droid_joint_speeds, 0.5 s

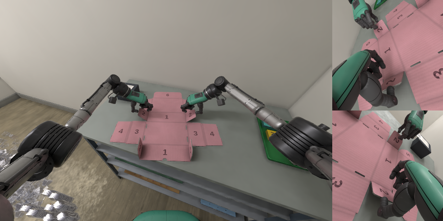R joints 64 26 -58 50 98 -71 -74, 589 -134 47, 1 7 -100, 11 99 7, 30, tips 17 16 107, 16 77 108, 6 44 75, -10 40 66, -21 39 59. L joints 59 17 -34 44 77 -82 -80, 596 134 47, 1 -8 -100, -6 99 -8, 29, tips 16 -17 106, 16 -77 107, 6 -44 74, -10 -40 66, -21 -39 60. Torso joints 295. Base. Head 0 40. Camera 114 0 533, 71 0 -70, 1 -100 0

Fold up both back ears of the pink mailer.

[0.01, -0.08, 0.01, 0.09, -0.05, 0.07, 0.17, 0.74, 0.000, 0.002, -0.001, 0.000, 0.000, 0.000, 0.000, 0.000, 0.000, 0.000, 0.000, 0.000, 0.000, 0.000, 0.000, -0.01, -0.09, 0.00, 0.10, -0.03, 0.04, 0.15, 0.74, 0.000, 0.000, 0.000, 0.000, 0.000, 0.000, 0.000, 0.000, 0.000, 0.000, 0.000, 0.000, 0.000, 0.000, 0.000, -0.001, 0.000, 0.000, 0.000, 0.00, 0.00]
